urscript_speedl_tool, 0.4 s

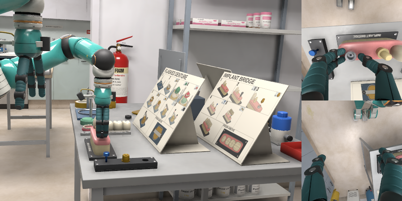R -265 142 761, 0 100 0, -8 0 100, 126, tips 0 -75 146, 12 74 147, -12 74 147. L -148 312 1113, 0 100 0, -15 0 99, 30, tips 0 24 145, 12 -23 147, -12 -23 146. Base. Camera 398, 1 18 98, 100 -5 0

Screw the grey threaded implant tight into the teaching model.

speedl(in_tool([0.000, 0.000, 0.000, 0.00, 0.00, 0.00]), a=5) # right
rq_move(0) # right
set_thumb([0.000, 0.000, 0.000]) # right
set_index([0.000, 0.000, 0.000]) # right
set_middle([0.000, 0.000, 0.000]) # right
speedl(in_tool([0.000, 0.000, 0.000, 0.00, 0.00, 0.00]), a=5) # left
rq_move(214) # left
set_thumb([0.000, -0.009, 0.000]) # left
set_index([0.000, 0.014, -0.002]) # left
set_middle([0.000, 0.013, 0.000]) # left
set_base([0.000, 0.000, 0.000])
